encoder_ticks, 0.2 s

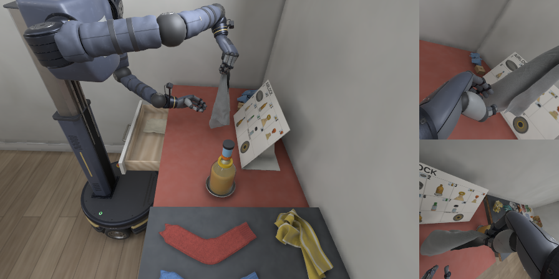R joints 99 -10 -97 57 69 -109 98, 589 33 1151, -16 -18 -97, 76 -66 0, 0, tips 15 43 124, 22 51 126, 4 47 126, -13 47 121, -27 49 109. L joints -5 7 -42 99 -71 -59 160, 505 67 924, 88 -36 -29, -38 -92 0, 23, tips 15 -28 124, 21 -66 126, 4 -66 126, -13 -67 121, -27 -68 109. Torso joints 809. Base. Camera 492 -847 1572, 5 73 -69, 100 1 8
3170,1938,942,2701,2829,808,3159,0,15,43,124,22,51,126,4,47,126,-13,47,121,-27,49,109,1996,2125,1573,3179,1236,1371,3864,23,15,-28,124,21,-66,126,4,-66,126,-13,-67,121,-27,-68,109,809,0,0,2048

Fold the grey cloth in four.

3168,1918,944,2675,2828,804,3159,0,16,58,119,20,39,122,5,44,124,-13,47,121,-27,49,109,1998,2110,1574,3168,1225,1358,3867,23,15,-28,124,21,-66,126,4,-66,126,-13,-66,122,-27,-68,109,809,0,0,2048
